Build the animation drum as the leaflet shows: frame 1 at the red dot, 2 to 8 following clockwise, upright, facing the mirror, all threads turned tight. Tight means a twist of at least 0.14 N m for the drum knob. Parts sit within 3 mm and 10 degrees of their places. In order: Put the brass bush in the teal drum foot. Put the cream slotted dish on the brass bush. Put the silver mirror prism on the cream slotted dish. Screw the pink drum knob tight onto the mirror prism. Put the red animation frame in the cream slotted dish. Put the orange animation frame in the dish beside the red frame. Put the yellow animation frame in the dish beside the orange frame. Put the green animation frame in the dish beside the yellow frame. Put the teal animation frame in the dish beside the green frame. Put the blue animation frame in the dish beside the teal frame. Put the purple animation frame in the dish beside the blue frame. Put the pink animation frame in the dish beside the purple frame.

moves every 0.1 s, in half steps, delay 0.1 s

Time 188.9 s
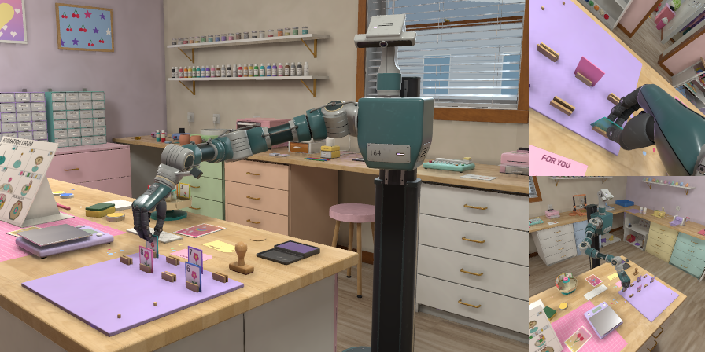C510 R427604600501600500432500427004t516537625i523557626m506554626r490540566l478539560e479554694

Rt500503499i500498499m500498499
R502496501t501508497i499497498m499496497r500500499l501500498
R502488501t502513494i499495497m499493495r500500497
R502466501t502515494l501501497
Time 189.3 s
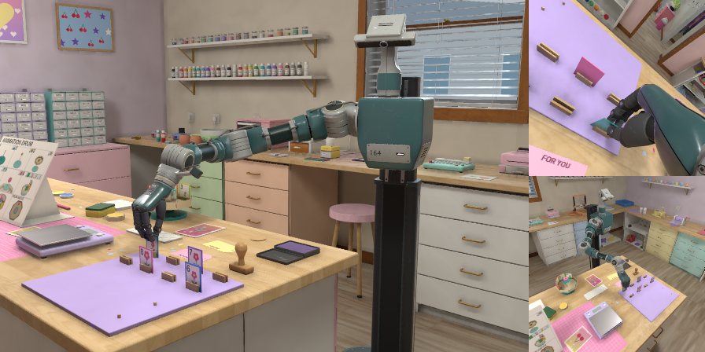C510 R427604600500600500432500427000t515539625i524553625m506552626r490540566l478539560e479554694

R504442502i499494498m499492496r500500497
R504412502r500500497l501500497
R505388504500502500500r500500497l501500498e493462497
R503384526502510501500r500500497l500500498e492456512
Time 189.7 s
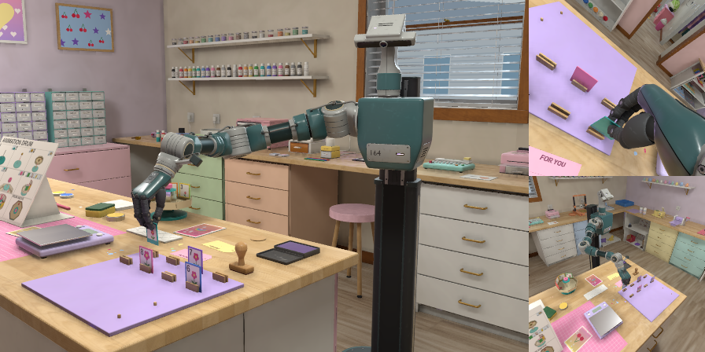C510 R427593600500600500432500427000t515540624i524553625m506552625r490540562l479540556e478551694

R505400555502520501500i498493497m500493497r500500497l500500498
R506438593504538502500
R506472620505550503500r500501498l500501498
R509494632505556503500
